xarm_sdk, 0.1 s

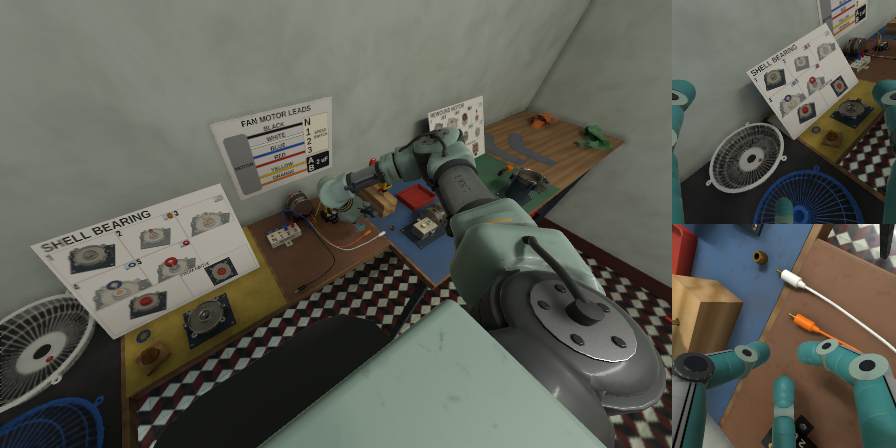R 513 -425 83, 5 -55 -83, 6 83 -55, 27, tips 0 -22 147, 18 11 147, -19 11 146. L 283 510 375, 80 -54 -25, -50 -84 21, 142, tips 0 82 147, 71 -41 147, -71 -41 147. Base. Head -33 48. Camera 90 -42 675, 57 -37 -74, -54 -84 0
right.set_servo_cartesian([513.4, -425.0, 83.0, -146.7, 4.1, 178.6])
right.set_gripper_position(160)
right.move_thumb(0.0, -21.7, 146.5)
right.move_index(18.3, 10.6, 146.8)
right.move_middle(-18.5, 10.5, 146.4)
left.set_servo_cartesian([282.8, 510.2, 375.2, 140.8, -71.0, 6.7])
left.set_gripper_position(850)
left.move_thumb(0.0, 82.0, 146.6)
left.move_index(71.1, -41.1, 146.5)
left.move_middle(-71.1, -41.1, 146.5)
base.move(0.0, 0.0, 0.0)
head.move(-32.8, 47.5)

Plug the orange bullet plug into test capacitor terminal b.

right.set_servo_cartesian([491.6, -429.9, 49.0, -138.8, 0.4, 184.9])
right.set_gripper_position(159)
right.move_thumb(0.0, -21.5, 146.5)
right.move_index(18.2, 10.5, 146.8)
right.move_middle(-18.5, 10.7, 146.2)
left.set_servo_cartesian([282.9, 510.2, 375.2, 140.9, -71.0, 6.6])
head.move(-32.7, 47.5)
